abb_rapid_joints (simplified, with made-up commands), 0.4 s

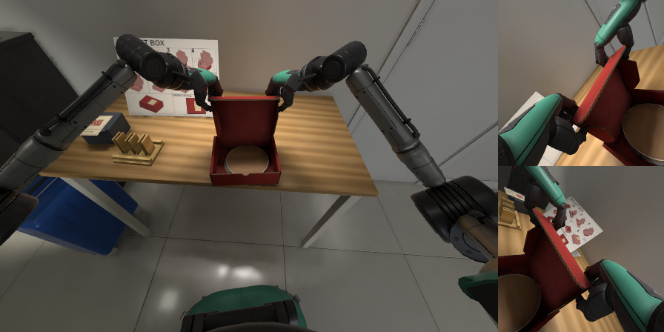R joints 55 39 -31 105 50 -71 9, 610 -152 957, 21 8 -97, 86 47 23, 11, tips 11 38 120, 21 63 123, 4 65 123, -12 68 122, -27 70 110. L joints 72 31 -52 96 54 -65 13, 620 35 962, 20 -11 -97, -77 60 -22, 10, tips 13 -40 120, 20 -66 124, 4 -64 122, -13 -70 121, -27 -72 109. Torso joints 204. Base. Camera 157 -10 1246, 63 -9 -77, -12 -99 2
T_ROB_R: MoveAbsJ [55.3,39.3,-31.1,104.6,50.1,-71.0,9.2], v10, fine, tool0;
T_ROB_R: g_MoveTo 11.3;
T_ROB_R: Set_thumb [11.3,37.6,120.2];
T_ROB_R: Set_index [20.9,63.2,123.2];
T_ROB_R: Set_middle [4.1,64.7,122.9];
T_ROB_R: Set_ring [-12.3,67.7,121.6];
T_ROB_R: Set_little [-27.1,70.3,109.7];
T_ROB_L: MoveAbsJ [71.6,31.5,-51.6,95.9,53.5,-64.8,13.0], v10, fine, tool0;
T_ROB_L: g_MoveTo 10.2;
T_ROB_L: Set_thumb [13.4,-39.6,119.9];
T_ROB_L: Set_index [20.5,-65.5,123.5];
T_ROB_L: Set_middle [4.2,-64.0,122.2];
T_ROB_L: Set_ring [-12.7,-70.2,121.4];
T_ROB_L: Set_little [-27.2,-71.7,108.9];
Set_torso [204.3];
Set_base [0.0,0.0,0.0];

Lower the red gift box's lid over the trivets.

T_ROB_R: MoveAbsJ [43.7,46.0,-30.8,118.6,40.9,-63.3,16.5], v150, fine, tool0;
T_ROB_R: g_MoveTo 11.9;
T_ROB_R: Set_thumb [11.6,37.4,120.4];
T_ROB_R: Set_index [20.8,63.5,123.6];
T_ROB_R: Set_middle [4.1,65.8,123.4];
T_ROB_R: Set_ring [-12.3,69.0,121.5];
T_ROB_R: Set_little [-27.1,71.3,109.7];
T_ROB_L: MoveAbsJ [62.7,38.3,-52.4,111.0,42.1,-59.6,20.8], v200, fine, tool0;
T_ROB_L: Set_thumb [13.7,-39.0,119.5];
T_ROB_L: Set_index [20.4,-66.0,123.7];
T_ROB_L: Set_middle [4.4,-65.3,122.1];
T_ROB_L: Set_ring [-12.7,-71.8,121.4];
T_ROB_L: Set_little [-27.2,-73.2,108.9];
Set_torso [203.3];
Set_base [-0.2,0.0,0.0];
